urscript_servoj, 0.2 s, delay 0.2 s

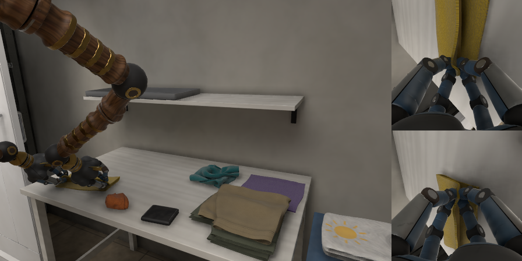R joints 10 62 -133 93 5 -74 -19, 605 58 40, 72 7 -69, -60 56 -57, 2, tips 0 -10 179, 12 3 180, 2 11 183, -13 -5 181. L joints 13 -25 -4 111 10 -41 40, 548 262 41, 72 -2 -69, -40 -83 -40, 1, tips 0 11 180, 13 -3 180, 1 -9 183, -12 3 180. Torso joints 543. Base. Camera -153 -836 545, 85 46 -25, 47 -88 -3
servoj([0.1793, 1.0862, -2.3267, 1.6306, 0.0796, -1.2836, -0.3232]) # right
rq_move(253) # right
set_thumb([0.000, -0.010, 0.179]) # right
set_index([0.012, 0.003, 0.180]) # right
set_middle([0.002, 0.011, 0.183]) # right
set_ring([-0.013, -0.005, 0.181]) # right
servoj([0.2300, -0.4281, -0.0777, 1.9304, 0.1738, -0.7087, 0.7059]) # left
rq_move(254) # left
set_thumb([0.000, 0.011, 0.180]) # left
set_index([0.013, -0.003, 0.180]) # left
set_middle([0.001, -0.009, 0.183]) # left
set_ring([-0.012, 0.003, 0.180]) # left
set_torso([0.543])
set_base([0.000, 0.000, 0.0000])

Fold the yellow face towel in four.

servoj([0.1893, 1.0652, -2.3291, 1.6209, 0.0499, -1.2812, -0.3178]) # right
rq_move(255) # right
set_thumb([0.000, 0.007, 0.169]) # right
set_index([-0.013, 0.000, 0.163]) # right
set_middle([0.000, -0.020, 0.164]) # right
set_ring([0.015, 0.000, 0.163]) # right
servoj([0.2286, -0.4353, -0.0786, 1.9114, 0.1705, -0.6719, 0.6999]) # left
rq_move(255) # left
set_thumb([0.000, -0.007, 0.169]) # left
set_index([-0.013, 0.000, 0.163]) # left
set_middle([0.000, 0.022, 0.165]) # left
set_ring([0.015, 0.000, 0.163]) # left
set_base([0.000, 0.000, 0.0001])
